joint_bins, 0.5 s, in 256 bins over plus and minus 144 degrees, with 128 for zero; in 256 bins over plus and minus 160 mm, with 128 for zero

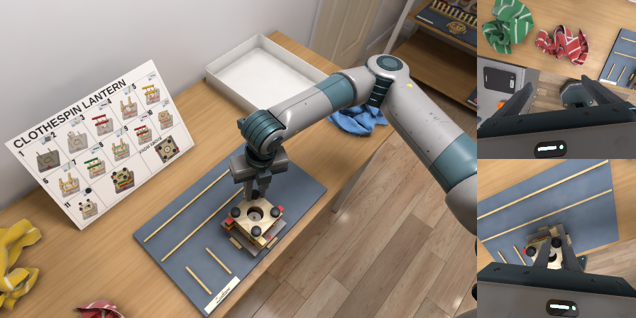R joints 80 57 -80 116 -94 94 110, 537 -309 116, -1 1 -100, -78 -62 0, 26. L joints 111 35 -98 81 -74 96 -134, 677 244 304, 0 0 -100, 0 -100 0, 128. Torso joints 739. Base. Camera 444 99 898, 18 -52 -83, -93 -37 3

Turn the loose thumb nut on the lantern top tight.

127 128 129 128 128 128 168 0 128 128 128 128 128 128 128 255 128 128 128 128
